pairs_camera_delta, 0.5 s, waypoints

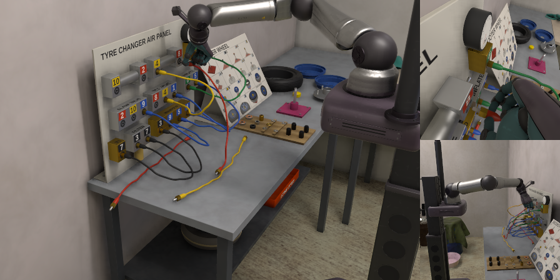R -77 -256 1665, -44 76 47, 51 -22 83, 1, tips 18 35 106, 19 57 107, 7 45 62, -10 43 56, -22 41 51. Base. Camera 1616, 1 -89 -45

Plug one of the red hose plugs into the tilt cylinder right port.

position x=-9 y=-3 z=+4 rotation rx=-0.1 ry=+0.7 rz=+0.1 grip=-1 thumb thumb_x=+1 thumb_y=+14 thumb_z=-8 index index_x=+3 index_y=-13 index_z=-7 middle middle_x=+0 middle_y=-1 middle_z=+1 ring ring_x=+0 ring_y=+0 ring_z=+0 little little_x=+1 little_y=+0 little_z=+1 | base forward=+0 left=+0 turn_left=+0.0
